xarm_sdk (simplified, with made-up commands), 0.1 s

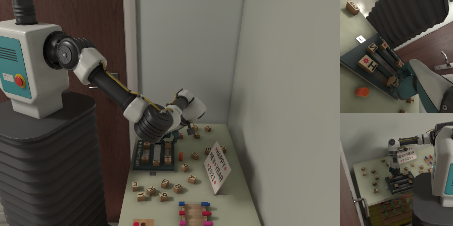R 301 -376 870, 24 13 -96, -44 90 1, 12, tips 15 28 124, 15 64 125, 6 45 63, -10 43 56, -22 42 51. Base. Camera -671 -852 1583, 80 39 -46, 45 -89 2
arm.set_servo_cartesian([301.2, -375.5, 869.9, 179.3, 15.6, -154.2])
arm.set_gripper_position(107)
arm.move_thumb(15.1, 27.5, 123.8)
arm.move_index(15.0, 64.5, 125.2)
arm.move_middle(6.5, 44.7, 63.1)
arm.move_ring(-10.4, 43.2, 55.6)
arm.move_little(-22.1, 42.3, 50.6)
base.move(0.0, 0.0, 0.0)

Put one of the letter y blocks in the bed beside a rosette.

arm.set_servo_cartesian([301.1, -375.6, 863.5, 179.4, 15.6, -154.2])
arm.set_gripper_position(0)
arm.move_thumb(15.9, 40.0, 120.6)
arm.move_index(17.0, 50.9, 121.1)
arm.move_ring(-10.6, 43.5, 55.5)
arm.move_little(-21.6, 41.9, 51.0)
base.move(0.1, 0.1, 0.0)
